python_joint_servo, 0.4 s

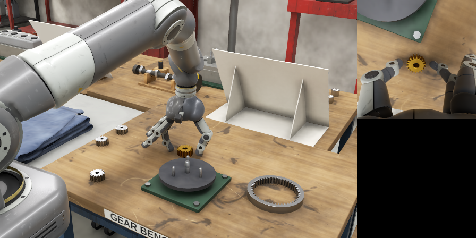R joints 18 69 35 65 -58 67 -100, 754 0 874, 0 0 -100, -20 98 0, 68, tips 0 -47 176, 30 118 163, 0 44 178, -30 125 156. Torso joints 845. Base. Camera -283 -513 1500, 81 42 -42, 46 -89 1
arm.servo_j([0.318, 1.201, 0.605, 1.143, -1.004, 1.166, -1.739])
arm.gripper.move(0.068)
arm.move_thumb(0.000, -0.047, 0.176)
arm.move_index(0.030, 0.118, 0.163)
arm.move_middle(0.000, 0.044, 0.178)
arm.move_ring(-0.030, 0.125, 0.156)
torso.move(0.845)
base.move(0.000, 0.000, 0.000)

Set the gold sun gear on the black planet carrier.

arm.servo_j([0.318, 1.200, 0.606, 1.144, -1.003, 1.165, -1.738])
arm.gripper.move(0.042)
arm.move_thumb(0.000, -0.033, 0.176)
arm.move_index(0.030, 0.124, 0.157)
arm.move_middle(0.000, 0.030, 0.178)
arm.move_ring(-0.030, 0.126, 0.156)
